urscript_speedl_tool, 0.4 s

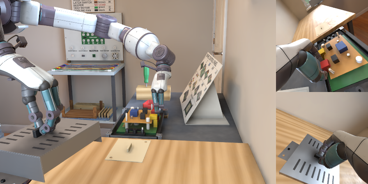R -223 245 671, 6 100 -2, 87 -7 -49, 4, tips 21 48 153, 33 71 154, 9 72 153. L 77 416 1282, -1 100 -2, 11 2 99, 23, tips 21 -28 153, 22 -89 154, 8 -54 92. Base. Camera 448, -1 25 97, 100 2 0

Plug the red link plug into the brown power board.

speedl(in_tool([0.000, 0.000, 0.000, 0.00, 0.00, 0.00]), a=5) # right
rq_move(255) # right
set_thumb([0.000, 0.000, 0.000]) # right
set_index([0.000, 0.000, 0.000]) # right
set_middle([0.000, 0.000, 0.000]) # right
speedl(in_tool([0.001, -0.001, -0.063, 0.00, 0.00, 0.00]), a=5) # left
rq_move(203) # left
set_thumb([0.000, 0.000, 0.000]) # left
set_index([0.000, 0.000, 0.000]) # left
set_middle([0.000, 0.000, 0.000]) # left
set_base([0.000, 0.000, 0.000])
